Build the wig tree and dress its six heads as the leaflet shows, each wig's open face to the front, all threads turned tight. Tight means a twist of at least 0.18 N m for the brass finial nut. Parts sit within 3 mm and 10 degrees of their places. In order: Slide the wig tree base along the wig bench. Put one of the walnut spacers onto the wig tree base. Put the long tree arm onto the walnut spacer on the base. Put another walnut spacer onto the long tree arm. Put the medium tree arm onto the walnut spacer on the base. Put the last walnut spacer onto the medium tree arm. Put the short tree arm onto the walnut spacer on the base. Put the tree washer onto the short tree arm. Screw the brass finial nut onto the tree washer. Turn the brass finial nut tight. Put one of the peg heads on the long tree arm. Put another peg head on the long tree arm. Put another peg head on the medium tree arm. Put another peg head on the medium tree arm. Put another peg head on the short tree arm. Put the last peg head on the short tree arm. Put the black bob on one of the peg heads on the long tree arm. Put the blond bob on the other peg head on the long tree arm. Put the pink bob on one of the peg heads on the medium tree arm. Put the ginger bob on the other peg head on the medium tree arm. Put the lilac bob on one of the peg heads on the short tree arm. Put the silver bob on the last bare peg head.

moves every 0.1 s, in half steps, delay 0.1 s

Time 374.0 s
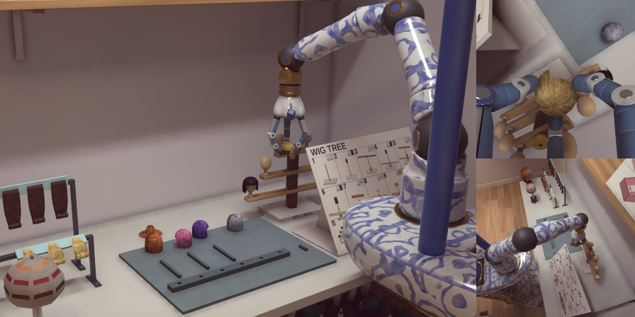C518 R537623671499600500412499548042t500471647i525514647m475514647e600531628

R588494566501464498500
R590494567503464499500e554520516
R590496567501462498500
R586498565500462500500
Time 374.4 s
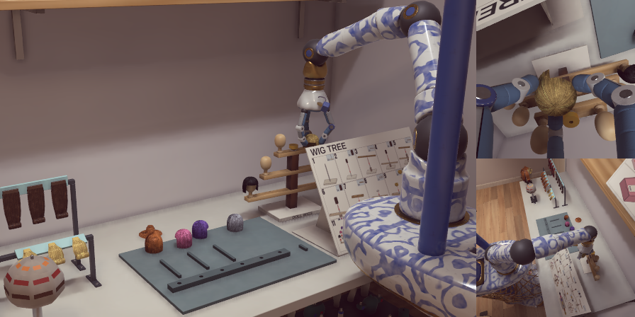C518 R556622686499600500403499522042t500471647i525514647m475514647e611534631

R581500563500462500500
R571504560503462499500
R560510555503462499500
R545516550501462498500
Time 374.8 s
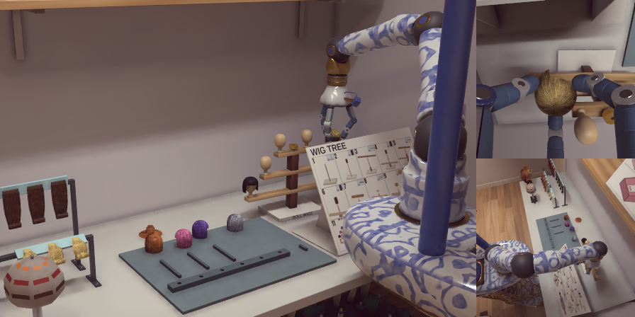C518 R573622699499600500400499494042t500471647i525514647m475514647e620540635

R536520546501462498500
R520526542500464500500
R509532538500464500500
R493540534503462499500
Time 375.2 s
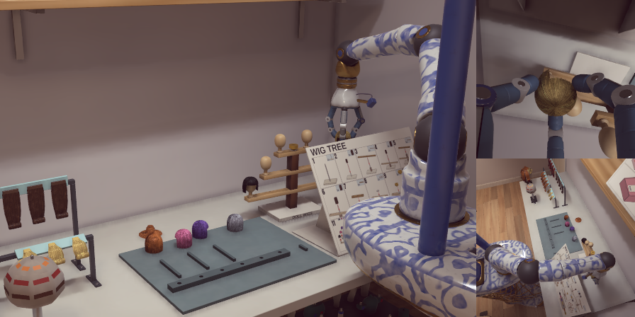C518 R581626709500600500406500467042t500471647i525514647m475514647e621549641

R480544529503462499500
R475546525503464499500e477548526
R475546525500464500500e476552523
R479540522500468500500e476546517
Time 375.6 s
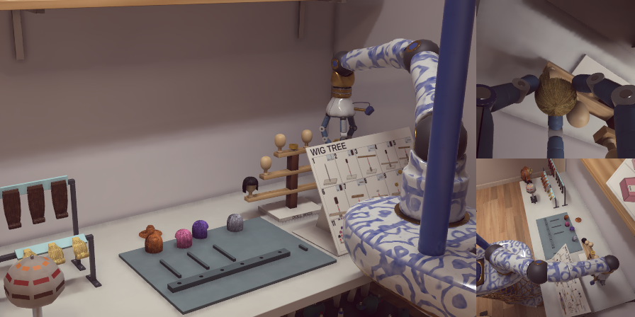C518 R578635716500600500418500442042t500471647i525514647m475514647e617559646

R481532516502474501500
R488518508503486499500
hold
R500500500
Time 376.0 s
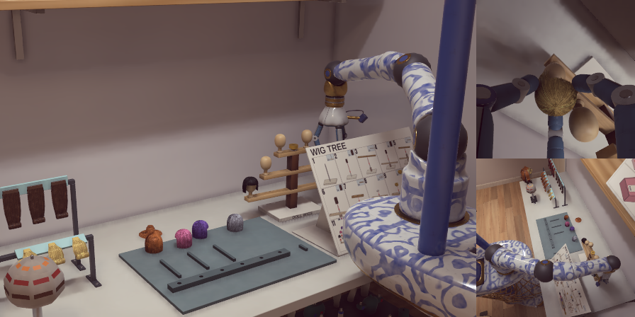C518 R574642720501600500430501428042t500471647i525514647m475514647e612567649

hold
R500502500
R500512500499500502500
R500524500
